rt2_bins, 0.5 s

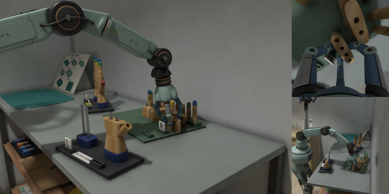R 696 -153 48, 17 -4 -98, 30 -95 9, 37, tips 0 -25 146, 26 15 147, -22 12 146. Base. Camera 24 -882 372, 59 78 -22, 79 -61 -3

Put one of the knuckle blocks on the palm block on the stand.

0 127 128 138 128 128 128 217 128 129 128 126 127 127 130 127 128 128 128 128
